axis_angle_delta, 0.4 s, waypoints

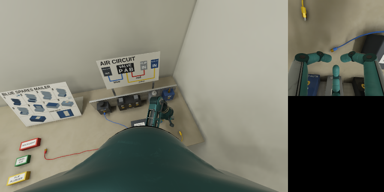R 392 -143 891, 0 1 -100, 20 98 1, 26, tips 0 -22 136, 19 11 136, -18 10 137. Base. Camera 99 -1 1672, 53 0 -85, -1 -100 0

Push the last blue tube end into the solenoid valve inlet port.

position: 0.1 -0.8 -0.8; rotation: -0.57 0.24 -0.79 0.8; gripper: 2.6; thumb: 0.0 0.0 0.1; index: 0.0 0.0 0.0; middle: 0.0 0.0 0.0
base: 0.0 0.0 0.0
